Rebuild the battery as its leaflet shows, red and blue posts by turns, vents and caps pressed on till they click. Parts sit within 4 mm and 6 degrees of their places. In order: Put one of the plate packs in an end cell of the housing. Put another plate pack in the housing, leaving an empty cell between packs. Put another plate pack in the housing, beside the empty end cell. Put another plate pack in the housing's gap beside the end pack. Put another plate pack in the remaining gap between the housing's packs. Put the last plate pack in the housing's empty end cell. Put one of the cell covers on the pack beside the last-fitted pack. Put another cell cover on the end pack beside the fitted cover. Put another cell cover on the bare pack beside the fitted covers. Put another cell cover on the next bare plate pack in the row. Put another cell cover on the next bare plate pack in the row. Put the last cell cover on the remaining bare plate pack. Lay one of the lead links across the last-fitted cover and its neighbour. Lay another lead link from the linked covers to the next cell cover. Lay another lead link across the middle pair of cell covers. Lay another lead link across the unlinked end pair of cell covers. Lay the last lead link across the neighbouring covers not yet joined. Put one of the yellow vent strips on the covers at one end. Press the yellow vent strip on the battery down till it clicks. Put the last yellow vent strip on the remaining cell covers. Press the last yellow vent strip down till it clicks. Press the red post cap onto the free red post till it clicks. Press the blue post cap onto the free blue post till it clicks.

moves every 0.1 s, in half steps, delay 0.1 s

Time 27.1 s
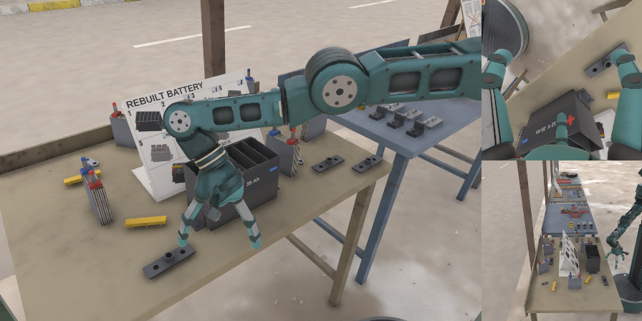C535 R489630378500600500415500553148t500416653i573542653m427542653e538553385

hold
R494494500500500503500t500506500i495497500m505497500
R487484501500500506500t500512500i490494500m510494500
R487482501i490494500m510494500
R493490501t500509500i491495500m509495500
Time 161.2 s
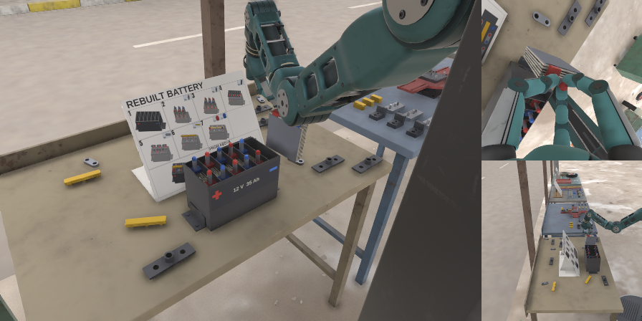C535 R526601467546589495562464431005t500486650i509505652m492505652e529568400

Ri460480455m540480458
Rt500528483i460480455m540480458
R498490496i460480455m540480458
R493478492500502498500i459480455m540480458
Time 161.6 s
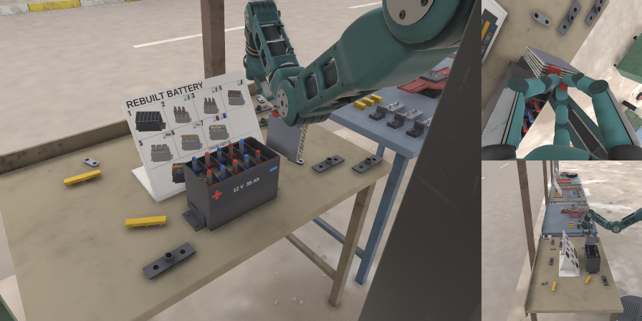C535 R526601468546589495562464431005t500486650i509505652m492505652e529568400

R485464489i459480455m540480458
R477450490500504498500i459480455m540480458
R471440488498506500500i459480455m540480458
R465434486490510507500i459480455m540480458
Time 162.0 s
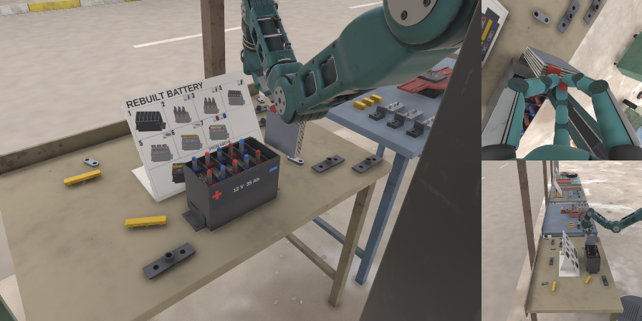C535 R524596466546589494561464430005t500486651i509505652m492505652e527566401

R461436485485514513500i459480455m540480458
R461446483481516517500i459480455m540480458
R463460482481514519500i459480455m540480458
R467476484485512517500i459480454m540480458
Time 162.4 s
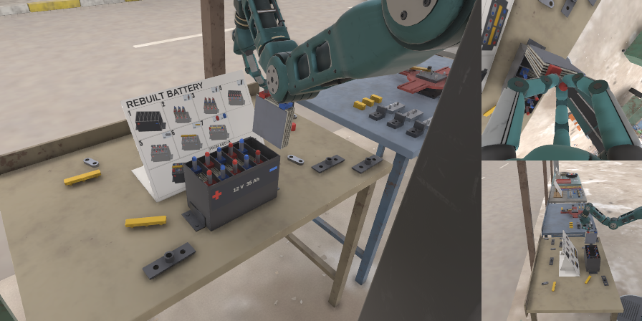C535 R515584463536592482558463427005t500486651i509505652m492505652e524558406

R473490486489512513500i459480454m540480457
R481494487491508509500t500527483i459480454m540480457
R487496491492506507500i460480455m540480458
R494500494i460481455m540480457
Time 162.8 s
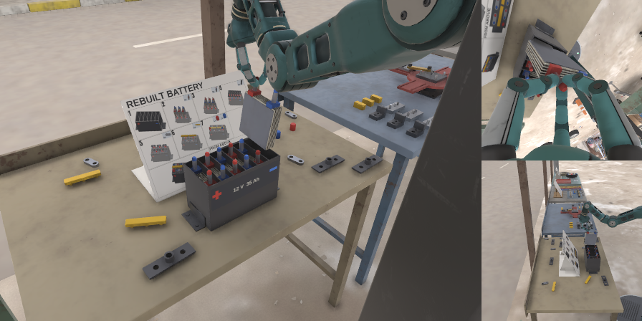C535 R509583460525593472556463426005t500486651i509505652m492505652e524554408

R498504496i460481455m540480457
R500504496498500500500i460481455m540480457
R502502498i460481455m540480457
R502498498i460481455m541480457
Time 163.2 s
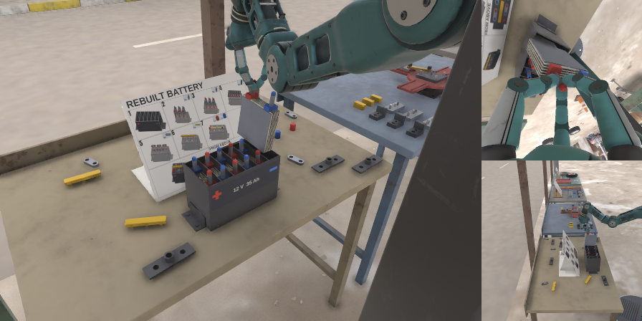C535 R508585460522593470556463426005t500486651i508505651m492505652e524555408

R500496498i460481456m541480457
R500494498t500527484i460481456m541480457
Ri460481456m541480457
Ri460481456m541480457
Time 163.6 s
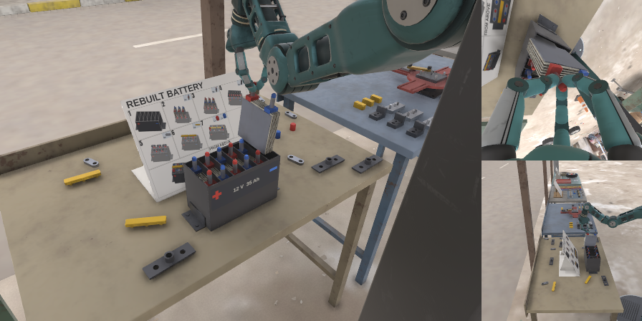C535 R508586460522593470556463426005t500486651i508505651m492505652e525555408

Ri460481456m541480457
R502492496i460481456m541480457
R506494494498504500500i460481455m541480456
R511494489498508500500i460481455m541480456
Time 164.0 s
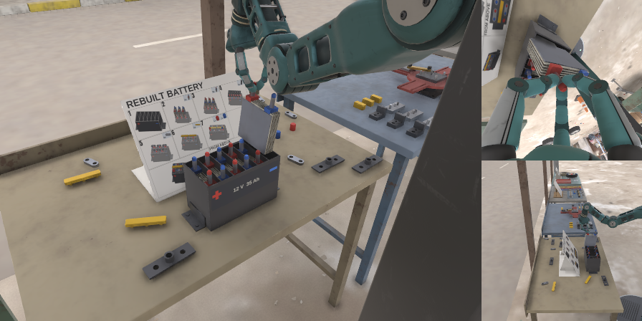C535 R508586460522593470556463426005t500486651i508505651m492505652e525556408

R513494487498510500500i460481456m541480456
R513496487498510498500i460481456m541480456
R507498491i460481456m541480456
R502500496i460481456m541480456
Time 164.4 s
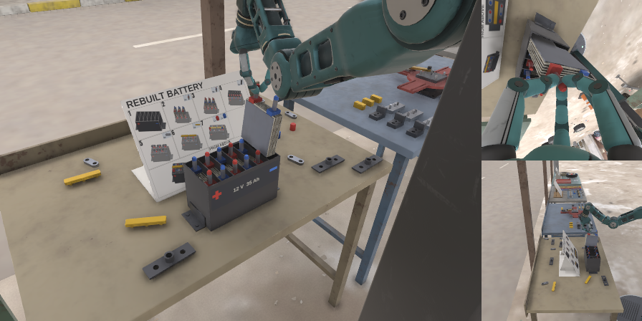C535 R510586458520593469551463422005t500486651i508505651m492505652e526558407

R500508498i460481456m541480456
R500514498i460481456m541480456
R500516496i460481456m541480456
R502516494i460481456m540480456
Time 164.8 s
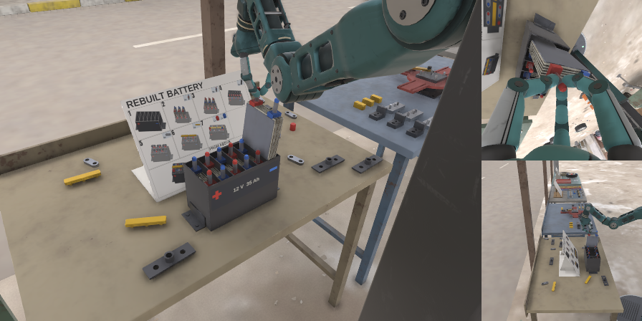C535 R510589458520593469550463422005t500486651i508505651m492505652e526559406

R505514492i460481457m540480457
Ri460481457m540480457
R509512489496500498500i460482457m540480457
Ri461482457m540480457
R507510489i461482457m540480457
R507504489i461482457m540480457
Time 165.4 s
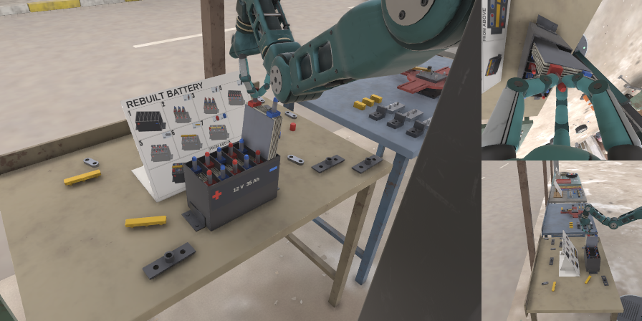C535 R509590458519593470550464421005t500485651i508505651m493504652e526559406

R507496489i461482457m540480457
R507486489i461482458m540480457
R505478492i461482458m540480457
R504474496i460481457m540480457
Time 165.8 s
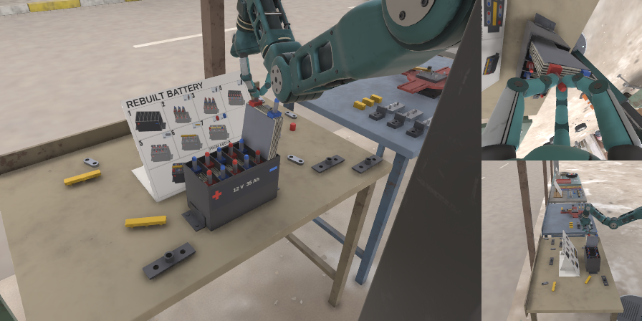C535 R510588457520593469550463422005t500485651i508505651m492504652e526559406

R502476498i460481457m540480456
R500484498i461482458m540480457
Rt499528483i461482458m540480457
Ri461482458m540480457
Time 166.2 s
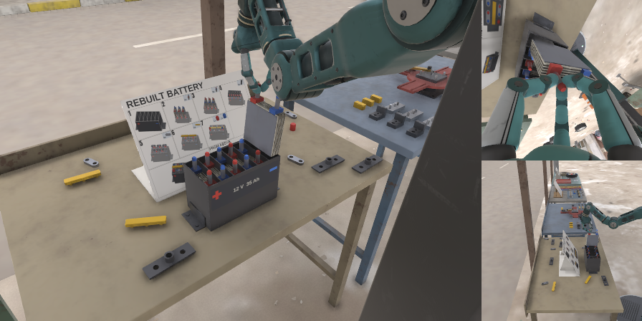C535 R511586457520593469550463422005t500485651i508505651m492504652e526558407

Ri461482458m540480457
Ri461482458m540479457
Ri461482458m540479457
Ri461482458m540479457
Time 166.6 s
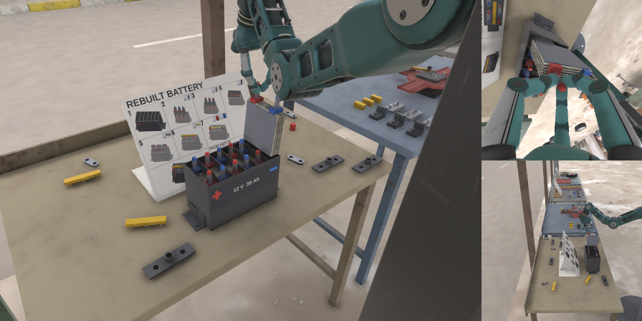C535 R511586457520593469550463422005t500485651i508505651m492504652e526558407

Ri461482458m540479457
Ri461482458m540479457
R502492502498504498500i461482458m540479456
R502494504498508500500i461482458m540479456
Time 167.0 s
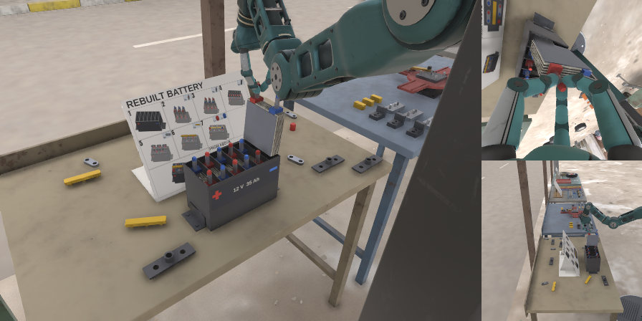C535 R510586457520593469550463422005t500485651i508505651m492504652e526558407

R502496504500508500500i461482459m540479457
R504498504500508498500i461482459m540479457
R502500502i461482459m540479457
R500502500i461482458m540479456
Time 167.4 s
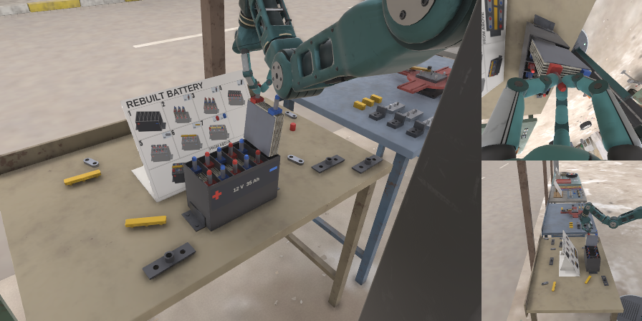C535 R511587459518593468545463419005t500485651i508505651m492504652e527558407

R500510498i461482459m540479457
R500514496i461482459m540479457
R502512496i461482459m540479457
R502508498i461482459m540479457
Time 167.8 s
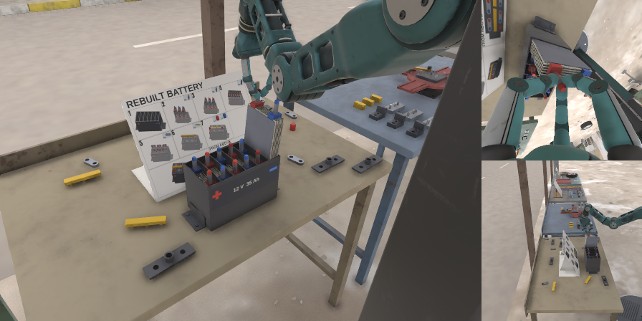C535 R511591459518593468545463419005t500485651i508505651m492504652e527559406

R500502498498500500500i461482459m540479457
R500496498i461482459m540479457
Rt499529482i461482459m540479456
Rt499529482i461482459m540479456
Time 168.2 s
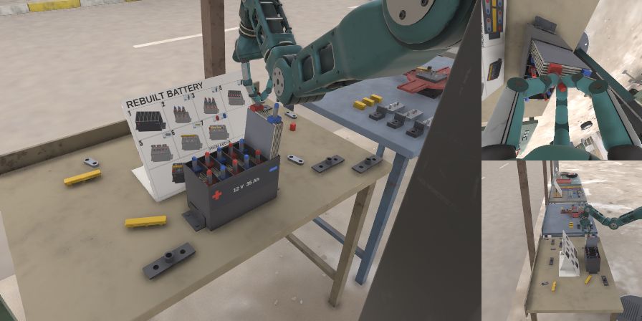C535 R511592459517593468545463419005t500485651i508505651m492504652e527560406

R500494498t499529482i461482459m540479456
R498510498t499529482i461482459m540479456
R496528498t499529482i461482459m540479456
R492544497t499529482i461482459m540479456
R490554499t499529482i461482459m540479456
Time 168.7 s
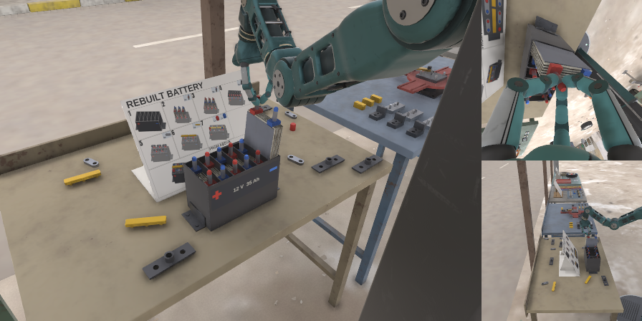C535 R510596459517593468545463419005t500485651i508505651m492504652e527561405

R490564497t499529482i461482459m540479456
R490564499t499529482i461482459m540479456
R494564498t499529482i461482459m540479456
R498560498t499529482i461482460m540479456
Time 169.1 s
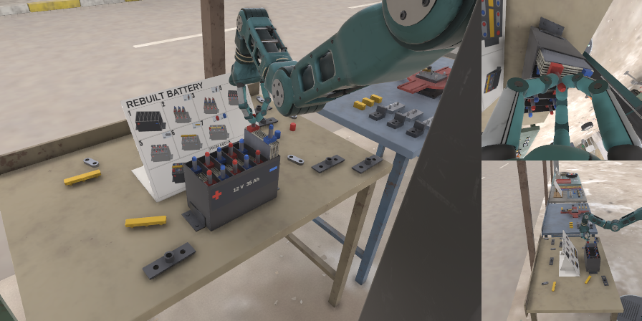C535 R508610459518593467545463419005t500485651i508505651m492504652e527564402

R500550498t499529482i461482460m540479456
R498538498t499529482i461482460m540479456
R498520498t499529482i461482460m540478456
R500508498t499529482i461482460m539478456
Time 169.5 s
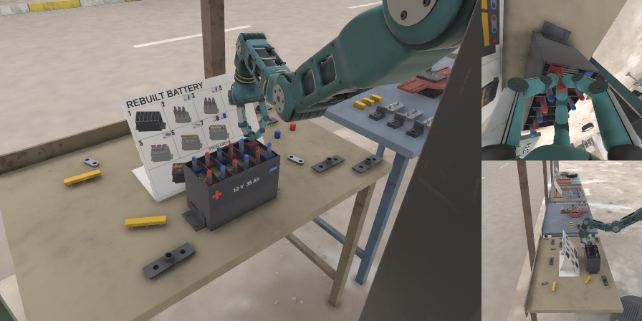C535 R508623459518593467545463419005t500485651i508505651m492504652e527566401

R500498500t499529482i461482460m539478456
Rt499529482i462482460m539478456
Rt499529482i462482460m539478456
Rt499529482i462482461
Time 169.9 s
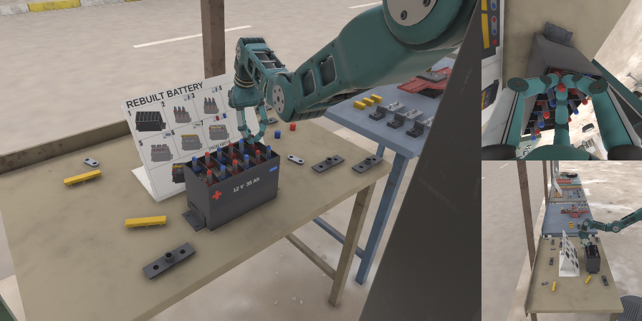C535 R508625459518593468545463419005t500485651i508505651m492504652e527566401

R502502496500500500500t499521488i470486475m531483472
Rt500506497i490496494m510494494
Rt500499500i501500500m499500500
Rt500499500
Rt500499500i501501500m499501500
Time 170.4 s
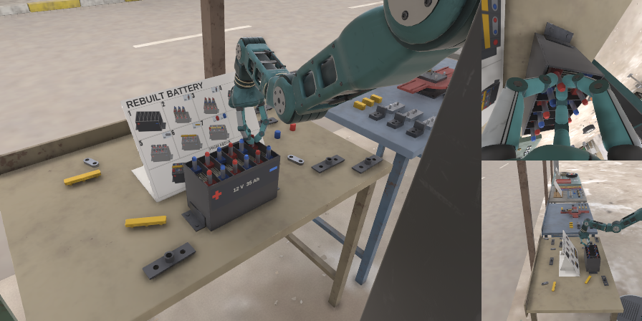C535 R508625459517593469545464418007t500484651i509505651m491505652e527567400

Rt500499499i501501499m499501499
hold
hold
R500496500
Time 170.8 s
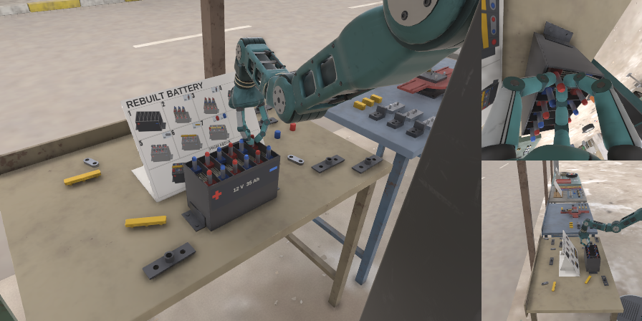C535 R508625459518593468545463419012t500481651i510506651m490506652e527567400

R500484500
R500468498t500501500
R498446496502496500500
R487436485504486502500
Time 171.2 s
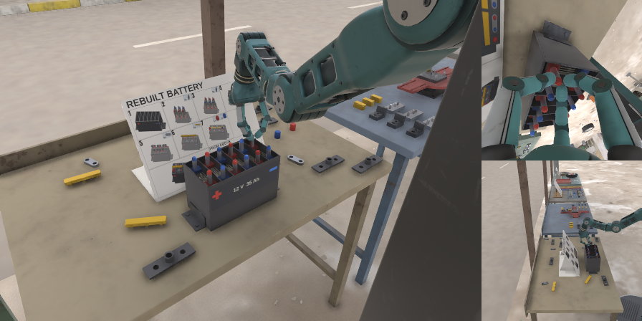C535 R508620458518593468545463419012t500481651i511506650m489506652e527567400

R463450454506460506500i502501501m498501501
R439472424509436509500t500500501i504502502m495503501
R428488409511426511500t500501501
R426496407509426513500t500500501i503502501
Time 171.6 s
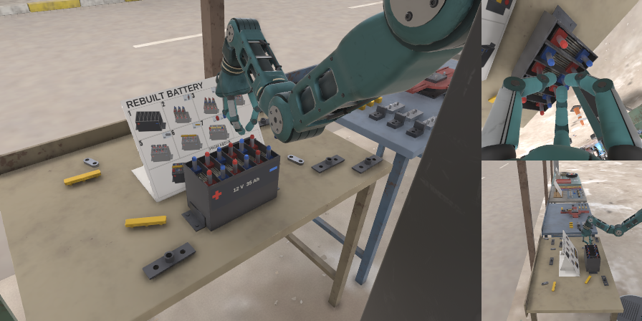C535 R499611448521596481572471436015t500482651i513507652m487508652e525573393

R428502409505426514500
R430506411503426514500
R430510411501426514500
R432516410499424514500
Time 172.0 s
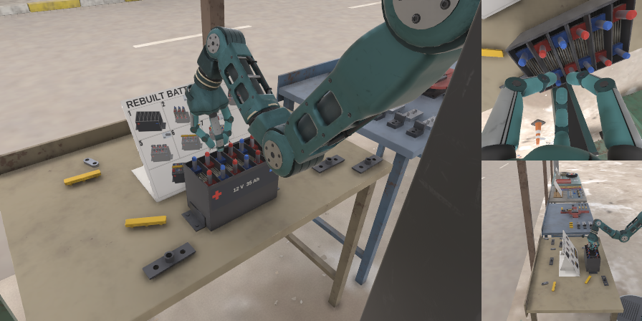C535 R484612429518598497597482483019t500482652i515509652m485509653e523582380

R436526410497424512500
R442540412497424512500i501500500
R450554413495424512500
R456564417493426511500
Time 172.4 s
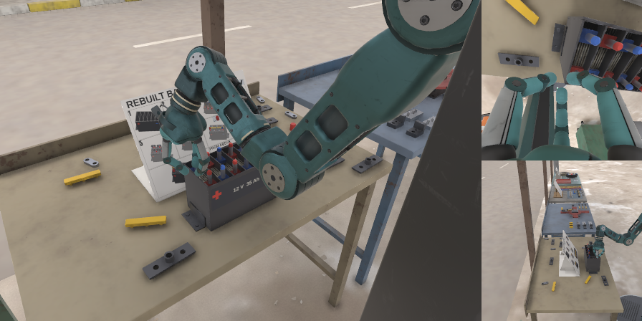C535 R470618410508600504592491538019t500482652i515509652m485509653e521586370

R460570418493428509500
R465572422494430506500
R469566428494436504500
R472558438494444502500
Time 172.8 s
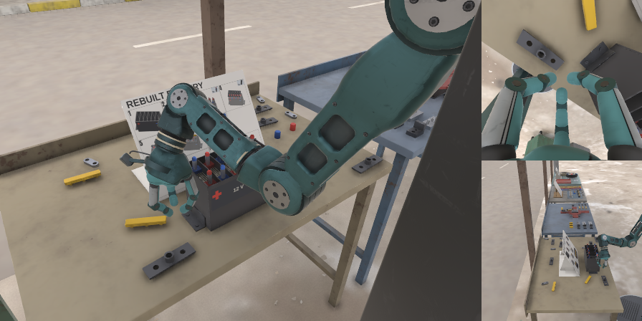C535 R462633393501600503560497580019t500482652i516509652m485509653e521588363

R479546451496458502500
R486532467498470502500
R493516484498484502500
hold
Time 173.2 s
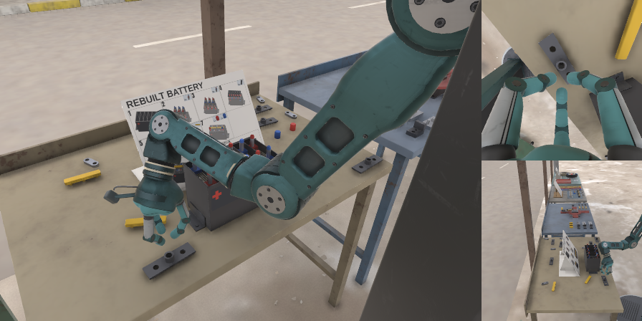C535 R458642383500600501535499594019t500482652i516509652m485509653e518588361

hold
hold
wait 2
R500500502
R500500504
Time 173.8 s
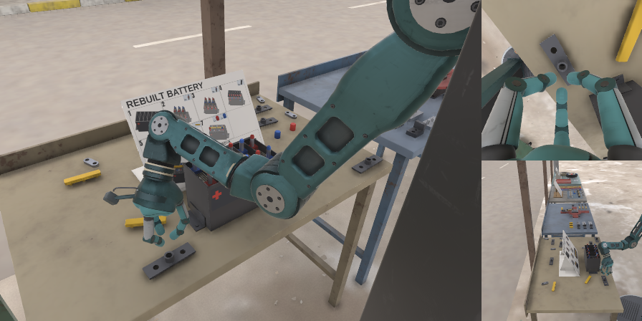C535 R457642383499600500534500594019t500482652i516509652m485509653e517588361

hold
hold
hold
R500518500500500498500t500494500i505503500m495503500
R502536500t500492500i507504500m493504500
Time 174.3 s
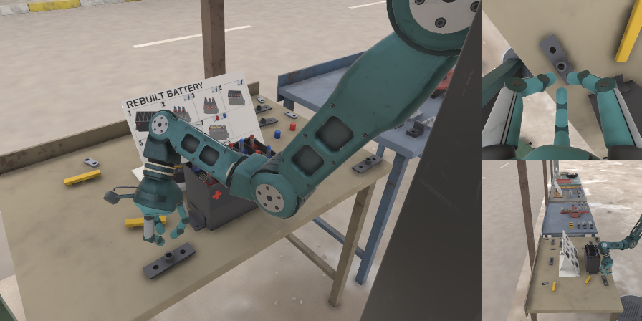C535 R457642384499600500534500594019t500482652i516509652m485509653e517588361

R502550498
R502556498
R502552500
R502542500
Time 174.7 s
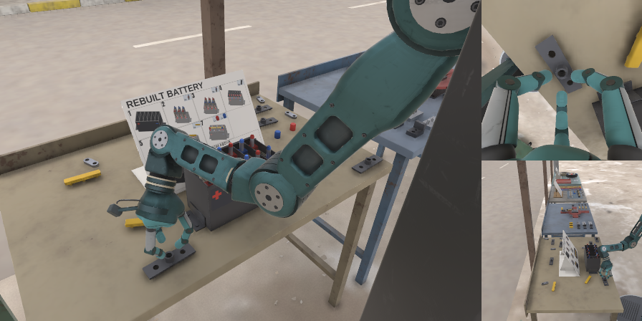C535 R458652383501600500534500594034t500474652i522513652m478513653e517587362

R500530500
R500520500
R500510500
R500504500
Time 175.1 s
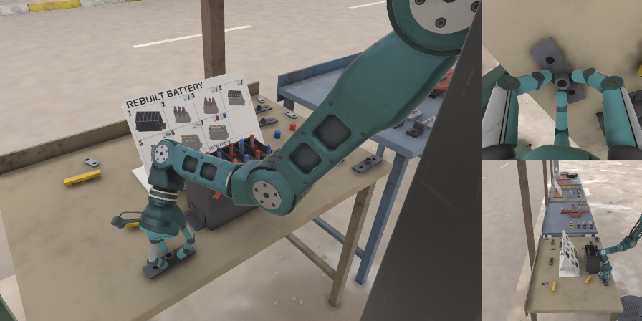C535 R458659383500600500534500594035t500474652i523513652m478513653e516587362

hold
hold
Rt500502500i498499500m503498500
Rt500504500i496498500m505497500
hold
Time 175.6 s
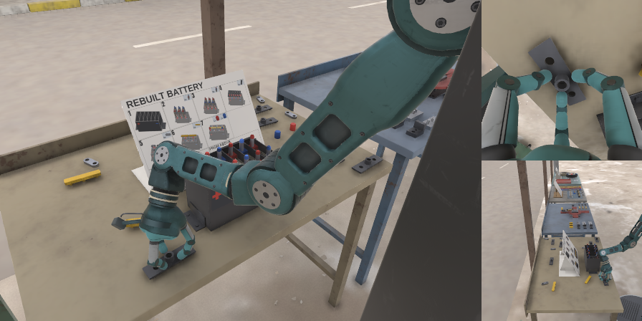C535 R458660383500600500534500594035t500474652i522513652m478513653e516587362

Rt500504500i496498500m505497500
Rt500504500i496498500m505497500
Rt500504500i496498500m505497500
Rt500504501i496498500m505497500
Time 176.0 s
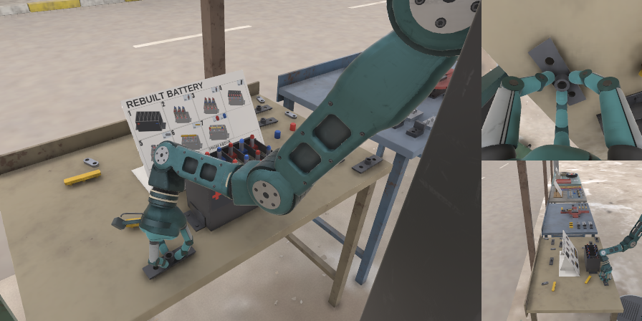C535 R458660383500600500534500594023t500479652i518510652m484509653e516587362

Rt500502501i499500500m501500500
Rt500512494i483490491m517490490
Rt500525484i468482476m532482474
R500498500t500533476i459477462m541477460
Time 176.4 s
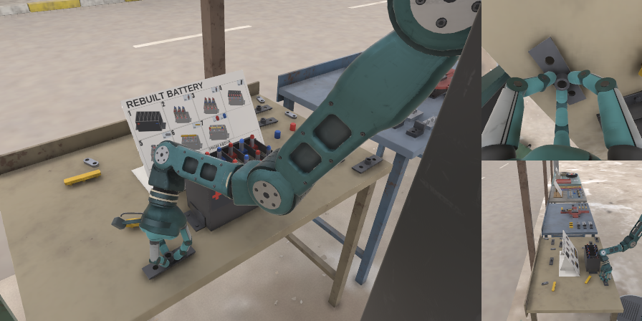C535 R458660383500600500534500594019t500482653i516509653m486508653e516587362

R500486500m538478463
R500470500m537479465
R502448502500502500500t500530479m536479466
R504430506500506500500i459476462
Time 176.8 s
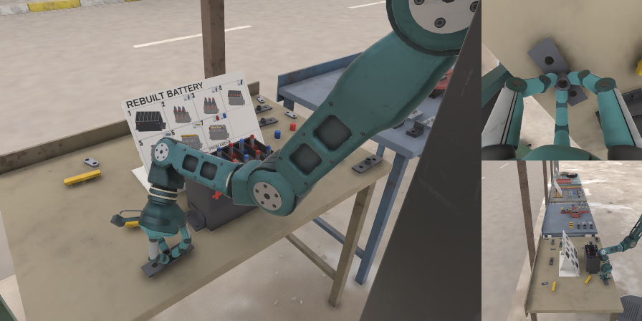C535 R458657383500600500534500594015t500484651i516509652m489506651e517587362

R515414515500522500500
R526404524500538498500
R536404536500548498500
R543408543498556500500
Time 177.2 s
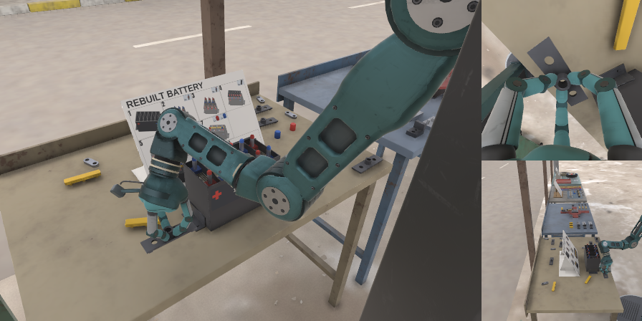C535 R461639386500600501548499588015t500484651i516509652m489506651e521589361

R546414551498560500500
R546418559500560498500
R547426567500558498500
R549438575500556500500i459476461m537480467
